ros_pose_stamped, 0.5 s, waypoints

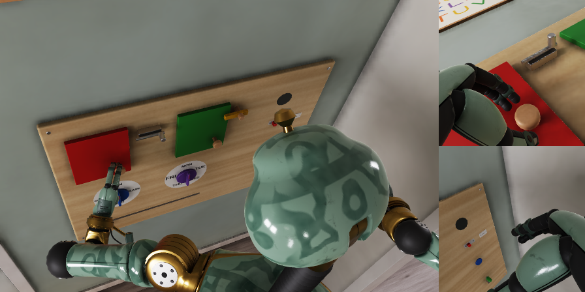R 369 -70 1201, 29 74 -61, 92 -40 -5, 81, tips 13 -10 103, 18 89 104, 3 90 105. L 308 449 963, 95 29 -14, -15 2 -99, 38, tips 13 -14 105, 18 -64 106, 3 -65 106. Camera -184 92 1890, 60 13 -79, 36 -92 12
right_pose: {position: {x: 0.3692, y: -0.0696, z: 1.2013}, orientation: {x: -0.756, y: -0.484, z: -0.357, w: 0.259}}
right_gripper: {position: 0.0806}
right_thumb: {thumb_x: 0.0126, thumb_y: -0.0103, thumb_z: 0.1033}
right_index: {index_x: 0.0178, index_y: 0.0890, index_z: 0.1043}
right_middle: {middle_x: 0.0034, middle_y: 0.0896, middle_z: 0.1053}
left_pose: {position: {x: 0.3079, y: 0.4490, z: 0.9627}, orientation: {x: -0.591, y: 0.469, z: -0.373, w: 0.540}}
left_gripper: {position: 0.0384}
left_thumb: {thumb_x: 0.0128, thumb_y: -0.0138, thumb_z: 0.1045}
left_index: {index_x: 0.0180, index_y: -0.0644, index_z: 0.1057}
left_middle: {middle_x: 0.0029, middle_y: -0.0652, middle_z: 0.1058}

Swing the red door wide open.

right_pose: {position: {x: 0.3682, y: -0.0701, z: 1.2017}, orientation: {x: -0.755, y: -0.485, z: -0.357, w: 0.258}}
left_pose: {position: {x: 0.3233, y: 0.4521, z: 0.9610}, orientation: {x: -0.616, y: 0.445, z: -0.361, w: 0.540}}
left_gripper: {position: 0.0383}
left_thumb: {thumb_x: 0.0130, thumb_y: -0.0143, thumb_z: 0.1050}
left_index: {index_x: 0.0179, index_y: -0.0642, index_z: 0.1057}
left_middle: {middle_x: 0.0029, middle_y: -0.0657, middle_z: 0.1058}
